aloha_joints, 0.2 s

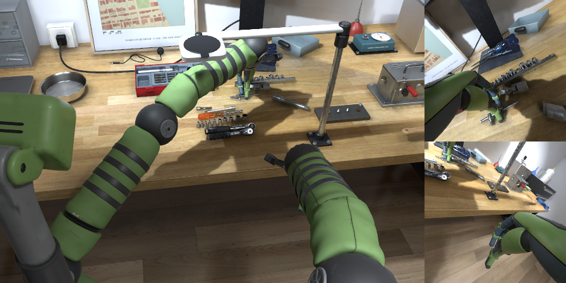R joints -19 8 7 118 -56 39 58, 550 -125 824, 0 0 -100, 100 0 0, 26, tips 15 21 147, 23 61 144, 6 61 143. L joints -10 59 -1 29 -49 76 60, 862 258 815, -2 -3 -100, -65 -76 3, 11, tips 15 -29 146, 23 -54 144, 6 -55 143. Torso joints 168. Camera -140 -351 1628, 60 45 -66, 60 -80 0
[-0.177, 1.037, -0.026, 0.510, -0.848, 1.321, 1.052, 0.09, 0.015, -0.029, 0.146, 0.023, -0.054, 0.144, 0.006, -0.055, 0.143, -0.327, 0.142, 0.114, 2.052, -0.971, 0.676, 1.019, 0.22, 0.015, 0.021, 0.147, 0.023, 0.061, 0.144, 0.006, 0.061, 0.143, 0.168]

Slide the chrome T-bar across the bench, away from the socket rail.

[-0.175, 1.034, -0.027, 0.517, -0.848, 1.318, 1.053, 0.01, 0.015, -0.034, 0.145, 0.023, -0.049, 0.144, 0.006, -0.051, 0.143, -0.327, 0.142, 0.114, 2.052, -0.970, 0.676, 1.018, 0.22, 0.015, 0.020, 0.147, 0.023, 0.061, 0.144, 0.006, 0.062, 0.144, 0.167]
